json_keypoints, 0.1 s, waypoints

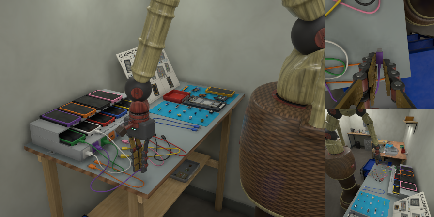R 470 242 51, -1 0 -100, -99 15 1, 11. Base. Camera -38 993 662, 45 -80 -40, -87 -50 1
{"arm": {"points": [471.2, 242.8, 170.7, 485.7, 240.1, 50.6, 454.7, 244.6, 50.9]}, "base": [0.0, 0.0, 0.000]}

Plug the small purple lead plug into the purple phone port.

{"arm": {"points": [518.2, 243.6, 196.8, 526.7, 245.1, 76.7, 507.3, 240.3, 77.0]}, "base": [-0.2, -0.1, 0.000]}
